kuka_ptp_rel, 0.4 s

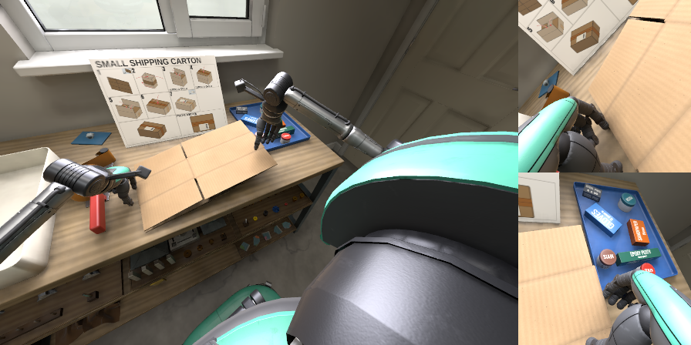R joints 27 63 -13 109 50 -93 78, 486 -386 104, -6 31 -95, 57 -77 -29, 57, tips 15 12 124, 21 85 125, 4 82 125, -12 83 122, -27 84 111. L joints 59 25 -64 88 30 -68 37, 583 35 18, 1 8 -100, -95 32 2, 27, tips 16 -17 125, 20 -78 125, 5 -38 87, -10 -34 81, -20 -33 71. Torso joints 228. Base. Head -39 42. Camera 125 -53 497, 47 -47 -75, -62 -78 9

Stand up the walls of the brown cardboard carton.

R: PTP_REL {A1 -2.78, A2 -0.92, A3 8.93, A4 2.03, A5 7.80, A6 1.71, A7 5.26}
R: GRIP(47.5)
R: SET_thumb({thumb_x 0.1, thumb_y 4.0, thumb_z 0.0})
R: SET_index({index_x 0.0, index_y -2.0, index_z -0.3})
R: SET_middle({middle_x 0.0, middle_y 1.7, middle_z 0.0})
R: SET_ring({ring_x 0.0, ring_y -1.6, ring_z 0.0})
R: SET_little({little_x -0.4, little_y -6.2, little_z -0.8})
L: PTP_REL {A1 -2.57, A2 0.01, A3 5.06, A4 -1.07, A5 7.79, A6 4.67, A7 0.41}
L: GRIP(46.7)
L: SET_index({index_x -1.1, index_y -1.0, index_z 0.0})
L: SET_middle({middle_x 0.0, middle_y -17.0, middle_z 8.0})
L: SET_ring({ring_x -1.1, ring_y -24.3, ring_z 10.6})
L: SET_little({little_x -6.4, little_y -35.0, little_z 14.8})
